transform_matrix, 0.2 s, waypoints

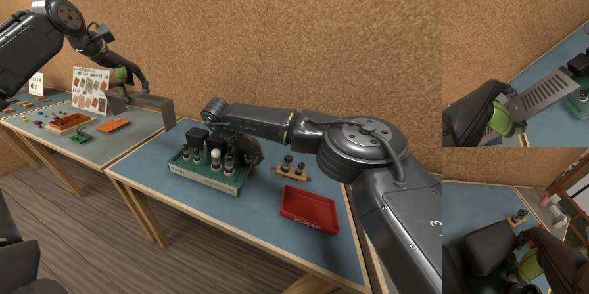R 511 34 85, 1 2 -100, 26 -97 -2, 44, tips 15 17 125, 24 76 126, 6 77 125, -10 40 66, -21 39 60. L 534 429 283, 0 0 -100, -98 18 0, 51, tips 15 -13 125, 24 -79 126, 7 -80 125, -10 -43 56, -22 -41 51. Camera 108 25 446, 78 19 -60, 24 -97 0
right matrix: 0.965 0.261 0.010 0.511 0.260 -0.965 0.020 0.034 0.014 -0.016 -1.000 0.085; gripper: 0.044; thumb: 0.015 0.017 0.125; index: 0.024 0.076 0.126; middle: 0.006 0.077 0.125; ring: -0.010 0.040 0.066; little: -0.021 0.039 0.060
left matrix: -0.176 -0.984 0.004 0.534 -0.984 0.176 0.000 0.429 -0.001 -0.004 -1.000 0.283; gripper: 0.051; thumb: 0.015 -0.013 0.125; index: 0.024 -0.079 0.126; middle: 0.007 -0.080 0.125; ring: -0.010 -0.043 0.056; little: -0.022 -0.041 0.051

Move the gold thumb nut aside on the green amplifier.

right matrix: 0.968 0.249 0.011 0.510 0.249 -0.968 0.021 0.034 0.016 -0.018 -1.000 0.080; gripper: 0.045; thumb: 0.015 0.017 0.124; index: 0.024 0.077 0.126; middle: 0.006 0.076 0.125; little: -0.021 0.039 0.059
left matrix: -0.177 -0.984 0.006 0.534 -0.984 0.177 -0.006 0.428 0.005 -0.007 -1.000 0.284; gripper: 0.036; thumb: 0.016 -0.026 0.123; index: 0.023 -0.071 0.125; middle: 0.006 -0.074 0.124; ring: -0.011 -0.042 0.056; little: -0.021 -0.041 0.051
